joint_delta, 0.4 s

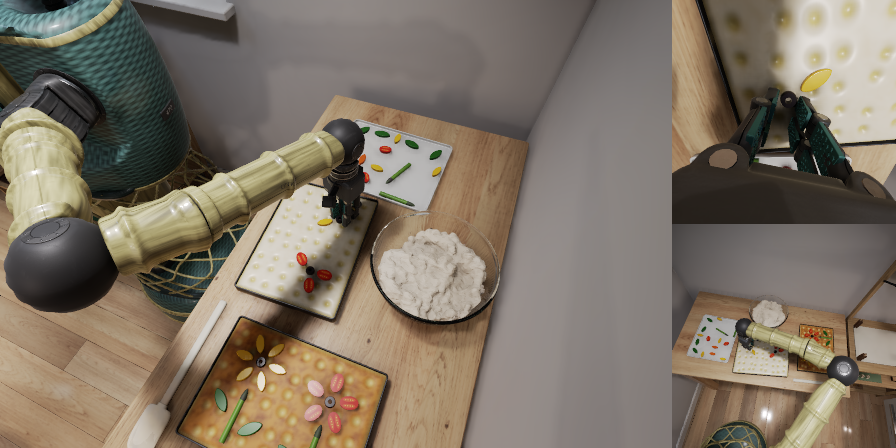R joints 112 43 63 109 -78 -75 0, 709 -167 42, 0 0 -100, -87 50 0, 25. Torso joints 567. Camera 836 -698 802, -15 54 -83, 98 22 -4

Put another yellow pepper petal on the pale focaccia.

R515483513489523484567500 T499
